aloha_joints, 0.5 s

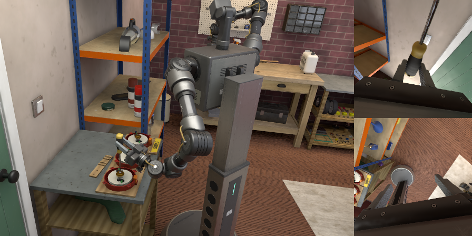R joints -29 137 39 127 -64 31 162, 411 -343 452, 0 0 -100, 0 -100 0, 110. L joints -64 21 2 105 67 44 -124, 120 533 241, 87 35 35, -37 93 -1, 33. Torso joints 920. Base. Camera -910 1109 949, 67 -60 -44, -63 -77 7
[-1.113, 0.368, 0.043, 1.828, 1.164, 0.774, -2.160, 0.30, -0.503, 2.394, 0.688, 2.210, -1.111, 0.546, 2.824, 1.00, 0.920, 0.000, 0.000, 0.000]

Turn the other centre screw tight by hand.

[-1.074, 0.351, 0.041, 1.773, 1.163, 0.796, -2.144, 0.21, -0.504, 2.396, 0.689, 2.209, -1.111, 0.546, 2.825, 1.00, 0.920, 0.000, 0.000, 0.000]
